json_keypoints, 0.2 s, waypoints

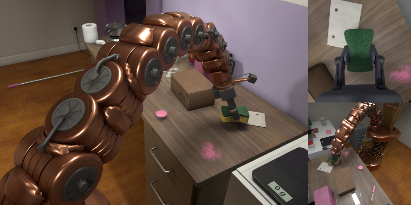R 738 240 815, 36 -20 -91, -52 -86 -1, 44. Camera 125 -290 1393, 38 72 -58, 88 -47 -1
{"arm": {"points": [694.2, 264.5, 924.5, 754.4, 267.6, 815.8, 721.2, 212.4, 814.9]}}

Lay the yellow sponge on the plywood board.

{"arm": {"points": [711.9, 265.8, 926.9, 772.7, 267.1, 818.7, 739.3, 213.6, 817.7]}}
